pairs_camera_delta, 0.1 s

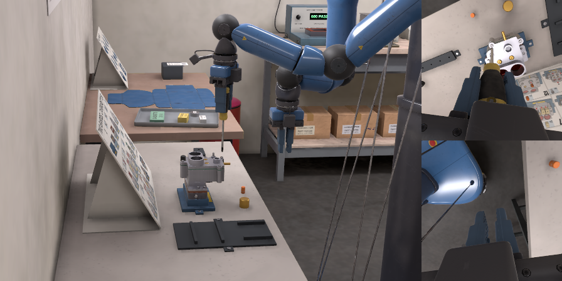R 224 23 2013, -2 95 30, -99 2 -13, 14. L 36 -95 1887, -2 96 29, -41 26 -87, 31. Base. Camera 746, 2 -95 -30

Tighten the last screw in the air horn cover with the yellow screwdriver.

L: position x=+0 y=+8 z=+2 grip=-31 | base forward=+0 left=+0 turn_left=+0.0
